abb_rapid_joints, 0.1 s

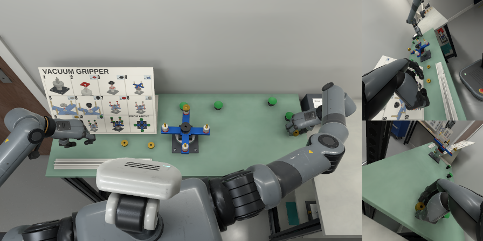R joints 13 78 -35 44 131 -84 -122, 330 -646 17, 0 -1 -100, 26 97 -1, 21, tips 17 26 124, 25 65 125, 6 62 125, -13 40 67. L joints 15 76 -15 133 102 -69 -37, 417 184 207, -1 0 -100, -9 100 0, 13, tips 17 -26 108, 26 -67 109, 6 -44 75, -13 -41 66. Torso joints 749. Camera -40 -46 1141, 43 -12 -89, -26 -97 0
T_ROB_R: MoveAbsJ [13.3,77.7,-34.8,44.1,131.1,-84.3,-122.5], vmax, fine, tool0;
T_ROB_R: g_MoveTo 20.6;
T_ROB_R: Set_thumb [16.7,26.5,124.1];
T_ROB_R: Set_index [25.2,65.2,124.6];
T_ROB_R: Set_middle [5.6,62.1,125.3];
T_ROB_R: Set_ring [-13.1,40.0,66.6];
T_ROB_L: MoveAbsJ [14.8,75.7,-14.7,133.4,102.1,-68.9,-36.8], vmax, fine, tool0;
T_ROB_L: g_MoveTo 12.9;
T_ROB_L: Set_thumb [16.7,-25.9,107.9];
T_ROB_L: Set_index [25.8,-66.7,108.9];
T_ROB_L: Set_middle [5.6,-43.9,74.7];
T_ROB_L: Set_ring [-13.1,-40.6,66.3];
Set_torso [748.9];

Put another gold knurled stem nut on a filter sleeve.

T_ROB_R: MoveAbsJ [13.4,77.6,-34.8,43.9,131.0,-84.4,-122.5], vmax, fine, tool0;
T_ROB_R: g_MoveTo 3.9;
T_ROB_R: Set_thumb [17.7,39.1,120.6];
T_ROB_R: Set_index [25.1,60.0,123.1];
T_ROB_R: Set_middle [5.6,57.1,122.8];
T_ROB_R: Set_ring [-13.1,40.0,63.6];
T_ROB_L: Set_index [25.5,-66.8,109.3];
T_ROB_L: Set_middle [5.6,-43.5,74.2];
T_ROB_L: Set_ring [-13.4,-40.6,65.8];
